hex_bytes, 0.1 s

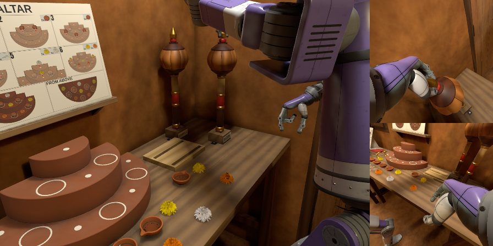R 381 396 919, -16 91 -39, -93 0 38, 28, tips 15 17 124, 15 77 126, 6 43 75, -10 40 66. L 155 78 1186, 1 100 0, -75 0 -66, 20, tips 16 -30 124, 25 -65 125, 7 -66 125, -10 -42 56. Base. Camera 562, -1 37 93, 100 2 0

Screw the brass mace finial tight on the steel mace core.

800800800800800800B688008008008008008008008008008008008007FD805801800800800F037F88408278057DE80D7FF7E28138007F07FC800800800
